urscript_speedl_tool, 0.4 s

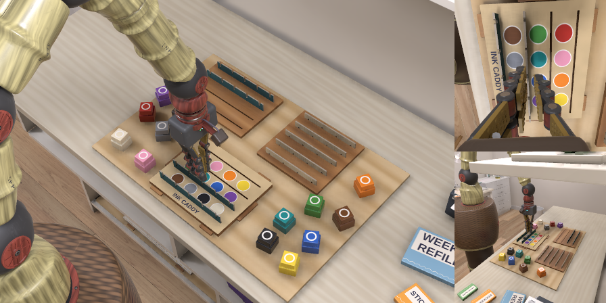R -141 1202 948, 1 100 1, 69 -1 72, 10. Base. Camera 2109, -5 77 63, 100 7 0

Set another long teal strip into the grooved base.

speedl(in_tool([0.108, 0.187, -0.016, 0.00, 0.00, 0.00]), a=5)
rq_move(236)
set_base([0.000, 0.000, 0.000])
